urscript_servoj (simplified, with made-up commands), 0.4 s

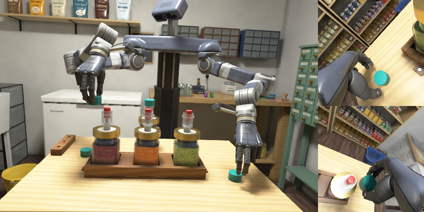R joints 53 87 -69 90 59 -85 46, 578 -299 1068, 0 0 -100, 97 -26 0, 35, tips 15 19 124, 24 70 125, 6 69 125, -10 43 56, -22 41 51. L joints 39 75 -93 72 60 -48 26, 637 181 873, 0 0 -100, -97 25 0, 62, tips 15 -8 125, 24 -86 126, 7 -85 126, -10 -40 66, -22 -39 60. Torso joints 572. Base. Camera 1277 -132 1187, -98 6 -19, 5 100 5
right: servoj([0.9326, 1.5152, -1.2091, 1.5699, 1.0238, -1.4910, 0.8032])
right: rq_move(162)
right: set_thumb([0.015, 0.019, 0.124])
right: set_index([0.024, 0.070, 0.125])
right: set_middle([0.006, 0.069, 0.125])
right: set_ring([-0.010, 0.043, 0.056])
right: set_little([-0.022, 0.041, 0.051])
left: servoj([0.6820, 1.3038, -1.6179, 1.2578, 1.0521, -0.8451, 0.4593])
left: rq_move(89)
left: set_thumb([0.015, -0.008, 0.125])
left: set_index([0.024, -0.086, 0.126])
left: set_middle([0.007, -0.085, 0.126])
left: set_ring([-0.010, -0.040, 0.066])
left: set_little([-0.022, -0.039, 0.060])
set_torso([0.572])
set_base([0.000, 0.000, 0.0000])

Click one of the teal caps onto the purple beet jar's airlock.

right: servoj([0.8368, 1.5422, -1.2215, 1.5630, 1.0128, -1.5261, 0.8965])
right: rq_move(200)
right: set_thumb([0.017, 0.041, 0.119])
right: set_index([0.023, 0.059, 0.123])
right: set_middle([0.006, 0.059, 0.121])
right: set_little([-0.021, 0.041, 0.052])
left: servoj([0.6833, 1.3055, -1.6170, 1.2612, 1.0525, -0.8474, 0.4607])
left: set_little([-0.021, -0.039, 0.059])
set_torso([0.571])
set_base([0.000, 0.000, -0.0001])
